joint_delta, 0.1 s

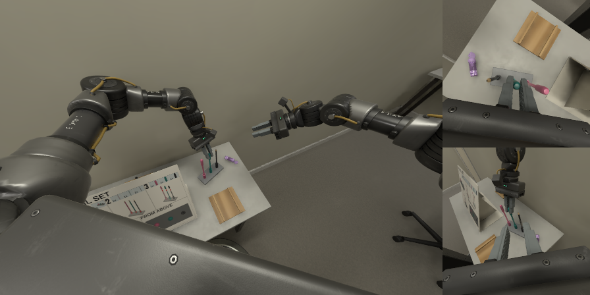R joints 87 27 -101 83 -27 35 -117, 578 -12 327, -12 85 -52, 99 15 1, 26. L joints 84 31 -106 86 -61 19 -155, 513 179 178, -22 -36 -91, -85 52 0, 12. Torso joints 828. Base. Head 14 52. Camera 123 19 768, 60 15 -78, 25 -97 0

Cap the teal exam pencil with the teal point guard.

R500500500499500500500500 L500500500499500500500520 B500500500
